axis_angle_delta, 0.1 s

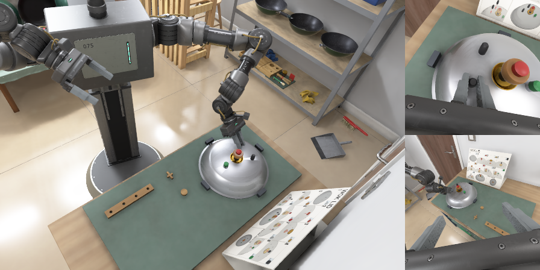R 399 -65 1321, 46 69 -56, 85 -53 4, 110. L 499 455 935, 60 27 -75, 42 -91 0, 16. Base. Camera 1082 -99 1904, -55 33 -77, 40 91 10

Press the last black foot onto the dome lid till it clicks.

right position: 0.0 0.0 0.0
left position: 0.1 0.0 -0.9; rotation: -0.68 0.71 -0.18 0.2; gripper: 0.0
